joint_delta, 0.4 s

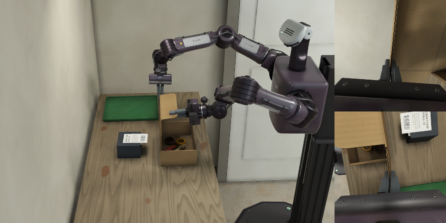R joints 117 16 -134 50 -63 56 -140, 658 -174 195, 1 31 -95, 100 0 1, 2. L joints 123 20 -125 120 -63 -66 -82, 593 71 251, 99 -4 -13, -13 -1 -99, 2. Torso joints 653. Base. Camera 555 1724 1241, 3 -86 -51, -100 -3 -1

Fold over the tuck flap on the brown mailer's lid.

R499498497495500507498498 L581561565455532852386526 B500500500
